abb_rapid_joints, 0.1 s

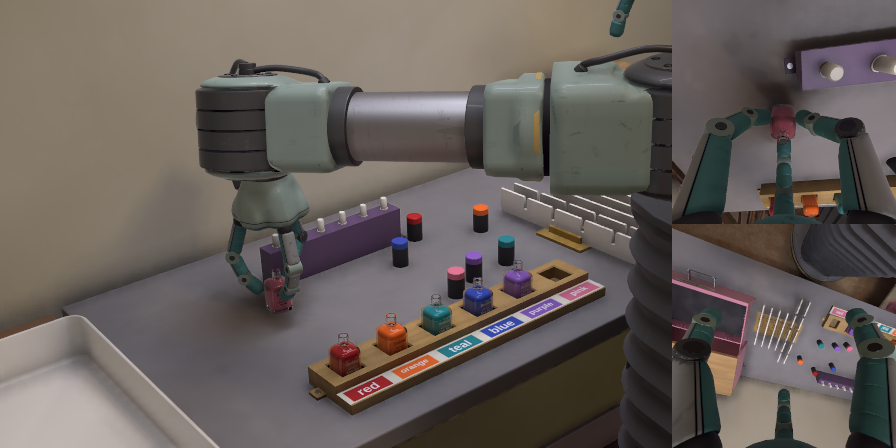R joints 108 32 -80 107 -117 131 121, 433 -129 300, 0 0 -100, 0 100 0, 142, tips 0 -82 147, 71 41 147, -71 41 147. L joints 88 53 -102 80 -116 92 -56, 542 397 38, 0 0 -100, 57 -82 0, 33, tips 0 24 146, 22 -13 147, -21 -12 146. Torso joints 308. Base. Camera -531 749 616, 85 -34 -41, -40 -91 -6
T_ROB_R: MoveAbsJ [108.4,32.2,-79.8,106.5,-116.6,131.1,120.7], vmax, fine, tool0;
T_ROB_R: g_MoveTo 142.1;
T_ROB_R: Set_thumb [0.0,-81.8,146.7];
T_ROB_R: Set_index [70.7,40.8,146.7];
T_ROB_R: Set_middle [-70.7,40.8,146.7];
T_ROB_L: MoveAbsJ [88.4,53.2,-101.8,79.9,-115.9,91.9,-55.8], vmax, fine, tool0;
T_ROB_L: g_MoveTo 32.5;
T_ROB_L: Set_thumb [0.0,23.6,146.3];
T_ROB_L: Set_index [22.0,-12.7,146.5];
T_ROB_L: Set_middle [-20.6,-11.9,146.3];
Set_torso [307.9];
Set_base [0.0,0.0,0.0];

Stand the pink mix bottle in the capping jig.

T_ROB_L: g_MoveTo 14.5;
T_ROB_L: Set_thumb [0.0,17.6,144.3];
T_ROB_L: Set_index [14.0,-7.7,143.5];
T_ROB_L: Set_middle [-12.6,-6.9,143.4];
